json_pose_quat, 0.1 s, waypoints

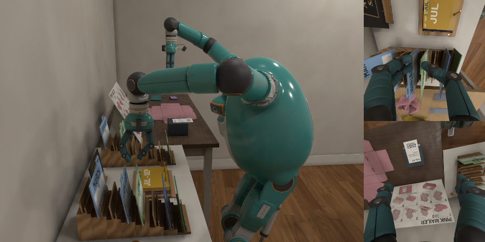R 387 -343 367, 1 0 -100, 0 100 0, 126, tips 0 -75 146, 12 74 147, -12 74 147. L 445 388 186, 3 0 -100, -99 -14 -3, 17, tips 0 2 142, 12 -32 147, -12 -32 147. Base. Camera 285 1313 576, 2 -96 -28, -100 -3 1
{"right": {"position": [0.387, -0.343, 0.367], "rotation": [0.003, -0.001, 1.000, -0.001], "gripper": 0.126, "thumb": [0.000, -0.075, 0.146], "index": [0.012, 0.074, 0.147], "middle": [-0.012, 0.074, 0.147]}, "left": {"position": [0.445, 0.388, 0.186], "rotation": [0.011, -0.754, 0.657, -0.009], "gripper": 0.017, "thumb": [0.000, 0.002, 0.142], "index": [0.012, -0.032, 0.147], "middle": [-0.012, -0.032, 0.147]}, "base": [0.000, 0.000, 0.000]}

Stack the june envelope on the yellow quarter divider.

{"right": {"position": [0.386, -0.343, 0.367], "rotation": [0.000, 0.000, 1.000, 0.000]}, "left": {"position": [0.433, 0.459, 0.182], "rotation": [0.106, -0.747, 0.650, -0.088]}}
